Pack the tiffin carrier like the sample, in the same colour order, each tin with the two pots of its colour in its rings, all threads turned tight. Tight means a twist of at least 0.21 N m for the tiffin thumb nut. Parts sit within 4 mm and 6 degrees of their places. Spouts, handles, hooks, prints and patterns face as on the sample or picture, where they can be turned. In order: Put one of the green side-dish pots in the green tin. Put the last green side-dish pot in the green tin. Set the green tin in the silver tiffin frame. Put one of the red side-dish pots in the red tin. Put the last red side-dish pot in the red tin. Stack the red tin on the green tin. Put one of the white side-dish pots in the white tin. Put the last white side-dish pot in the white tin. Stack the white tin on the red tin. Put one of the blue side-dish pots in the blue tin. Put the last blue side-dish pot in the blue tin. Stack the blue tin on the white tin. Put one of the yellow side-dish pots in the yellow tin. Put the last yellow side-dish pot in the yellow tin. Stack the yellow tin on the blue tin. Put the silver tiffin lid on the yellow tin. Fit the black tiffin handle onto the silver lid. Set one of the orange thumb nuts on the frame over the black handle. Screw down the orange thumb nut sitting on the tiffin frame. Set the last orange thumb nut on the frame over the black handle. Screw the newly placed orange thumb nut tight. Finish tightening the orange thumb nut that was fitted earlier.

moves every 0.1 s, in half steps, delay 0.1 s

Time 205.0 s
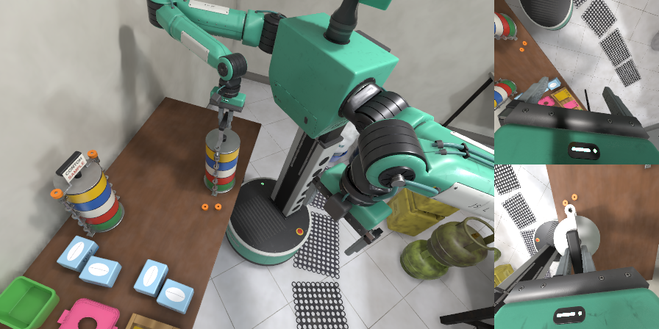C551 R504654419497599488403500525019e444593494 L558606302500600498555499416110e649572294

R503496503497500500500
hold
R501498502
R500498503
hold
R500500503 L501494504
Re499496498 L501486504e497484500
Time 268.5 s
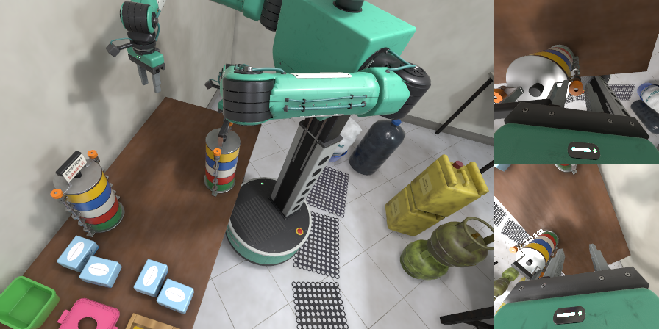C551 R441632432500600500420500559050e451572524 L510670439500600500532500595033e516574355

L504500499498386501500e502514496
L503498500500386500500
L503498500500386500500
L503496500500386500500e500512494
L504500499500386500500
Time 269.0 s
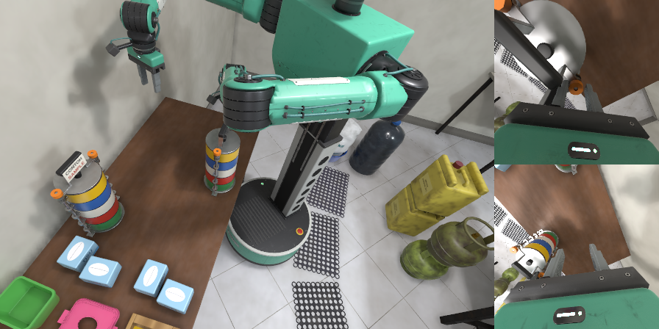C551 R441632432500600500420500559050e451573524 L510670439500600500428500569033e516578354

L504500499500386500500e502514493
L504500499500386500500
L502498499500386500500
L502498499500386500500e502514496
L503498500500386500500
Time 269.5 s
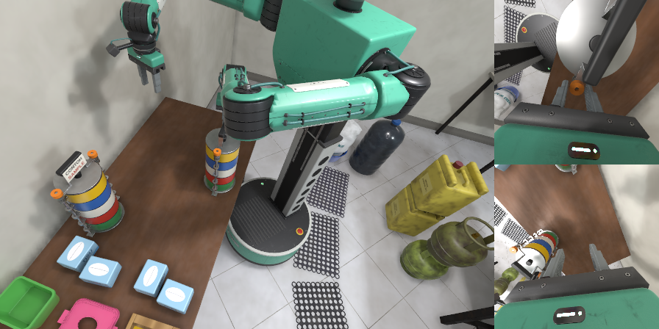C551 R441633432500600500420500559050e451573524 L510670439500600500404500473033e517582352

L504498499500386500500
L504498499500386500500
L504500499500386500500e503518495
L503498500500386500500
L502498499500386500500
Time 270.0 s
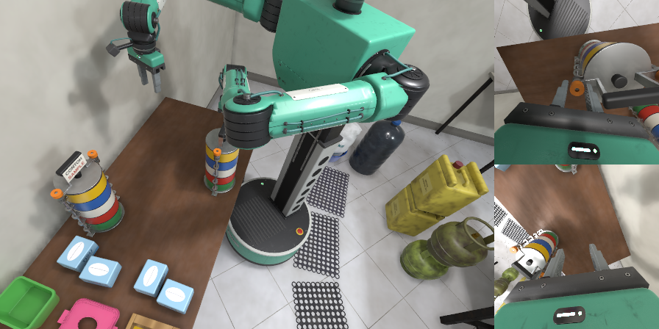C551 R441632432500600500420500559050e451573524 L510670439500600500464500407033e518587350

L504500499500386500500
L504500499500386500500e505522493
L503500500500386500500
L502498499500386500500
L504498499500386500500e508530494
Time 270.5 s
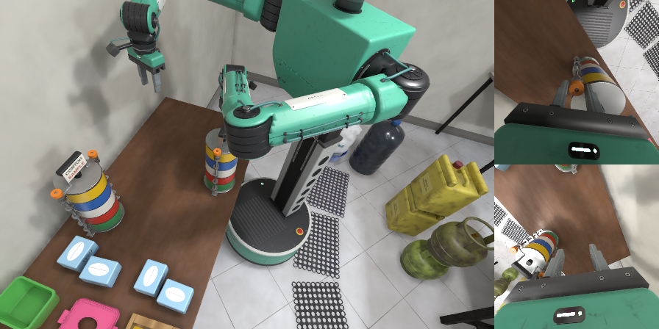C551 R441632432500600500420500559050e451573524 L510670439500600500562500421033e519594348

L504498499500386500500
L503498500500392500500
L503500500500432500500e504518499
L503500500498474501500
L503498500
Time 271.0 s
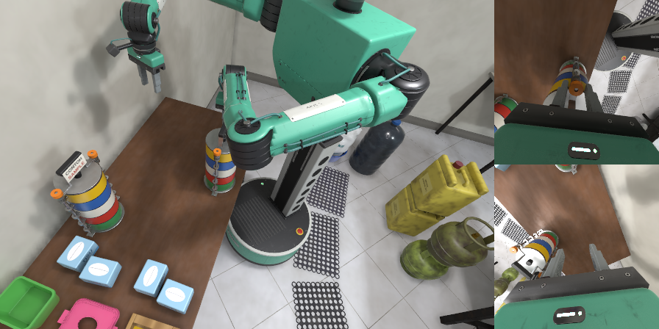C551 R441632432500600500420500559050e451573524 L510670439500600500598500481033e521599348

hold
L503498497500502500492
L503498497500508500500
L504498499500522500492
L504498499500558500500
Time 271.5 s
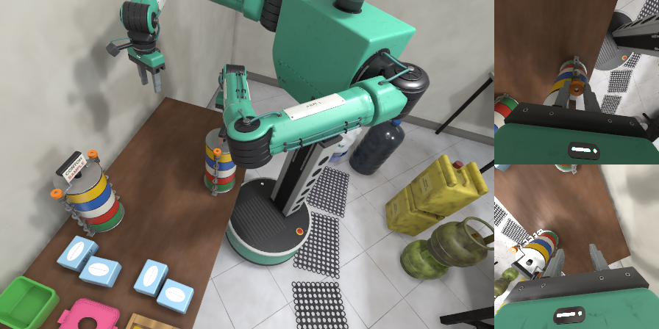C551 R441632432500600500420500559050e451573524 L510670439500600500597500475027e520599348

L504498499500592500500
L504498499500610500500e493468504
L503498500500614500500
L503498500500614500500
L503498500502614499500e495476504
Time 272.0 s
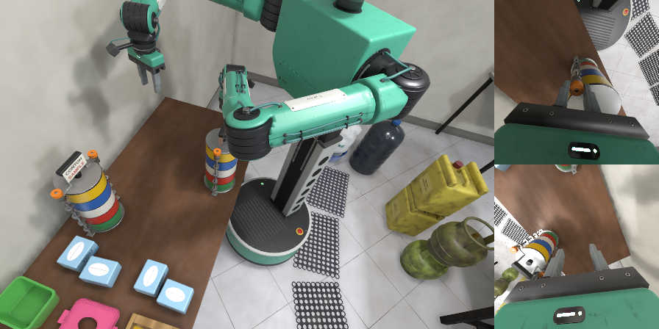C551 R441632432500600500420500559050e451573524 L510670439500600500537500407027e519592349

L503498500502614499500
L503498500500614500500
L503496500500614500500e495476507
L503496500500614500500
L503496500500614500500
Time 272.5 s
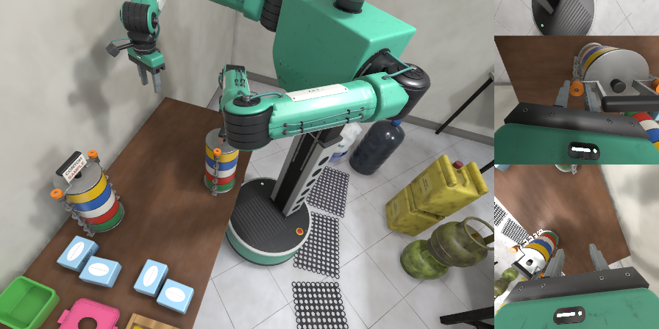C551 R441632432500600500420500559050e451573524 L510671438500600499431500427027e517586351

L503496500501614502500e497476505
L503496503502616499500
L503496503500616500500
L504496502500614500500e498482504
L504496502502614499500
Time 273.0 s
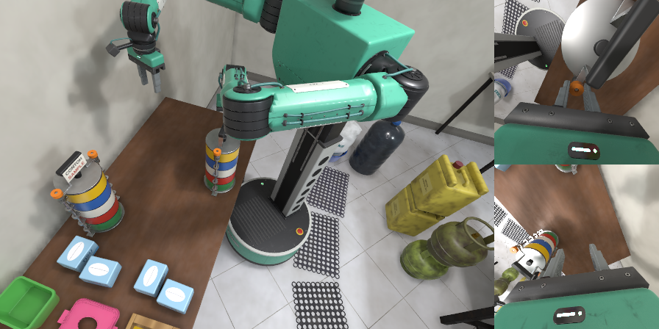C551 R441632432500600500420500559050e451573524 L510671438500600499401500512027e516581353

L504496502502614499500
L504496502502614499500e500488503
L504496502502614499500
L504496502500614500500
L504496502500614500500e498486507
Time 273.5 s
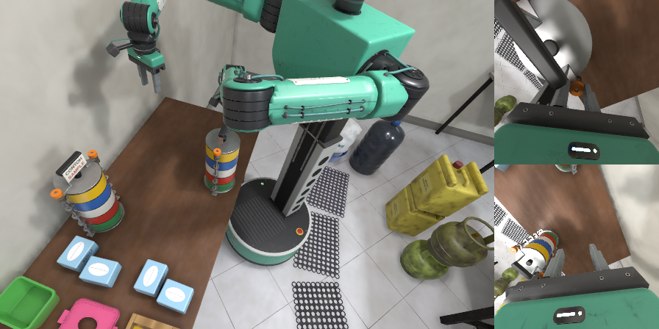C551 R441632432500600500420500559050e451573524 L510671438500600499459501591027e516577354

L504496502500614500500
L504494502502614499500
L504494502502614499500
L504494502500616500500e500488503
L504494502501616502500
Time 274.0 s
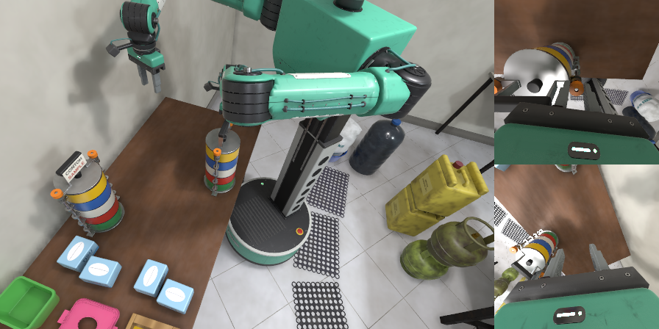C551 R441632432500600500420500559050e451572524 L510671439500600499558500582027e516574356

L504494502500614500500
L504494502502606499500e500490503
L503494500502568499500
hold
L503494500501504502500
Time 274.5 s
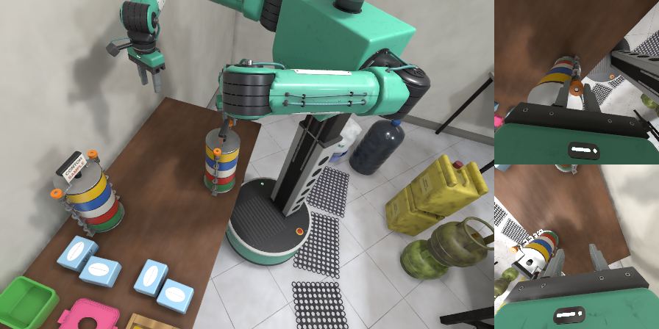C551 R441632432500600500420500559050e451573524 L510671439500600499597500523027e515572357

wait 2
L503494500500500500500
hold
L503494500500496500510
L503496500500488500506
L504498499500462500500
